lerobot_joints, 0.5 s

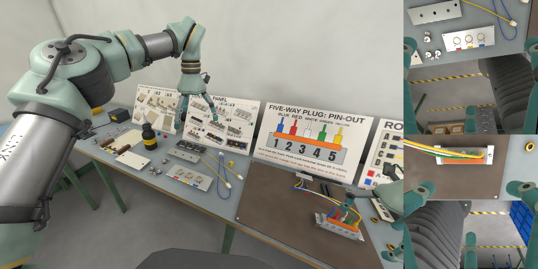R joints 119 83 -103 128 -122 126 -38, 322 -406 136, 0 0 -100, -78 -63 0, 103, tips 0 -60 147, 51 30 147, -52 30 147. L joints 122 9 -108 54 -101 124 -91, 576 81 295, 0 0 -100, 0 -100 0, 142, tips 0 82 147, 71 -41 147, -71 -41 147. Torso joints 269. Base. Camera 114 6 517, 84 8 -54, 9 -100 0
{"right_j1.pos": 119.3, "right_j2.pos": 83.5, "right_j3.pos": -102.6, "right_j4.pos": 128.0, "right_j5.pos": -121.7, "right_j6.pos": 125.6, "right_j7.pos": -37.9, "right_grip.pos": 73, "right_thumb_x.pos": 0.0, "right_thumb_y.pos": -59.6, "right_thumb_z.pos": 146.7, "right_index_x.pos": 51.5, "right_index_y.pos": 29.9, "right_index_z.pos": 146.7, "right_middle_x.pos": -51.9, "right_middle_y.pos": 30.1, "right_middle_z.pos": 146.6, "left_j1.pos": 122.0, "left_j2.pos": 9.3, "left_j3.pos": -107.5, "left_j4.pos": 54.0, "left_j5.pos": -101.0, "left_j6.pos": 123.6, "left_j7.pos": -90.5, "left_grip.pos": 100, "left_thumb_x.pos": 0.0, "left_thumb_y.pos": 82.0, "left_thumb_z.pos": 146.6, "left_index_x.pos": 71.1, "left_index_y.pos": -41.0, "left_index_z.pos": 146.5, "left_middle_x.pos": -71.1, "left_middle_y.pos": -41.1, "left_middle_z.pos": 146.5, "t1.pos": 269.1, "forward.pos": 0.0, "left.pos": 0.0, "turn_left.pos": 0.0}

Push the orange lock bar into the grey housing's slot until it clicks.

{"right_j1.pos": 127.9, "right_j2.pos": 84.2, "right_j3.pos": -98.5, "right_j4.pos": 126.9, "right_j5.pos": -125.3, "right_j6.pos": 143.6, "right_j7.pos": -49.4, "right_grip.pos": 73, "right_thumb_x.pos": 0.0, "right_thumb_y.pos": -59.9, "right_thumb_z.pos": 146.7, "right_index_x.pos": 51.8, "right_index_y.pos": 30.1, "right_index_z.pos": 146.7, "right_middle_x.pos": -52.2, "right_middle_y.pos": 30.3, "right_middle_z.pos": 146.5, "left_j1.pos": 121.9, "left_j2.pos": 9.2, "left_j3.pos": -107.6, "left_j4.pos": 53.8, "left_j5.pos": -101.0, "left_j6.pos": 123.6, "left_j7.pos": -90.6, "left_grip.pos": 100, "left_thumb_x.pos": 0.0, "left_thumb_y.pos": 82.0, "left_thumb_z.pos": 146.6, "left_index_x.pos": 71.1, "left_index_y.pos": -41.0, "left_index_z.pos": 146.5, "left_middle_x.pos": -71.1, "left_middle_y.pos": -41.1, "left_middle_z.pos": 146.5, "t1.pos": 269.1, "forward.pos": 0.2, "left.pos": 0.0, "turn_left.pos": 0.0}
